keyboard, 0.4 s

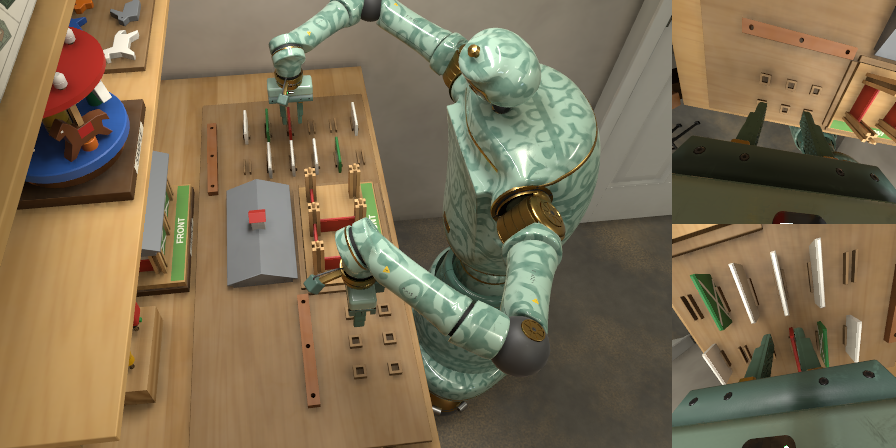R -119 1063 1151, 0 100 -1, -99 -1 -11, 30. L 37 988 544, -1 100 0, -11 0 99, 46. Base. Camera 1193, 0 80 60, 100 0 0

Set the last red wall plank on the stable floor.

R> a15 f28 w63 q1
